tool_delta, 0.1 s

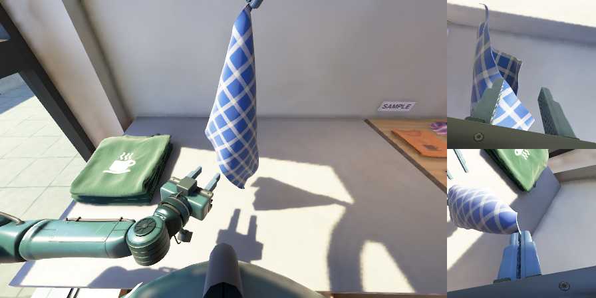R 55 -2 398, -47 81 34, -66 -58 48, 2. L -44 360 304, 41 21 89, -91 -1 42, 47. Base. Head 0 41. Camera 1340, 0 66 75, 100 0 0

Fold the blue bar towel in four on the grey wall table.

R499500500500500500498 L500500501500500500500 B500500500 E500500
